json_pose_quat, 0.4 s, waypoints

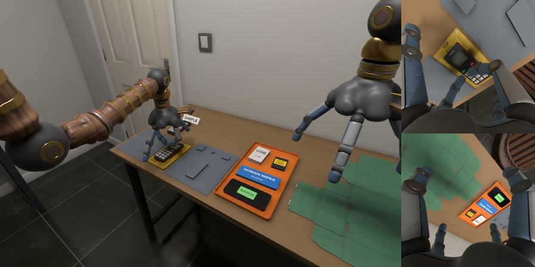R 623 -267 1045, 0 0 -100, 0 100 0, 195, tips 0 -110 179, 109 0 179, 0 109 179, -109 0 179. L 565 324 858, 0 0 -100, 5 -100 0, 15, tips 0 12 167, 131 -1 169, 0 -22 171, -130 0 170. Base. Camera 105 -255 1358, 64 55 -53, 63 -78 -5
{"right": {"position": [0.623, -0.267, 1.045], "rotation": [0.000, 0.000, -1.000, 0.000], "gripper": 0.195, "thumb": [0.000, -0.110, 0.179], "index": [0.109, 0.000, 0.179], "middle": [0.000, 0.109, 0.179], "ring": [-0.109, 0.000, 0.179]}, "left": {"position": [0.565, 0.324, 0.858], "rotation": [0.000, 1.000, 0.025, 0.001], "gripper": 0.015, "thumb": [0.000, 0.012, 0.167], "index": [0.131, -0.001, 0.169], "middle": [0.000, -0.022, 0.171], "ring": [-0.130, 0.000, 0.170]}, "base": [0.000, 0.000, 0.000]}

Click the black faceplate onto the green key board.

{"right": {"position": [0.624, -0.266, 1.045]}, "left": {"gripper": 0.000, "thumb": [0.000, -0.027, 0.161], "index": [0.033, -0.005, 0.190], "middle": [-0.001, -0.030, 0.189], "ring": [-0.033, -0.004, 0.190]}}
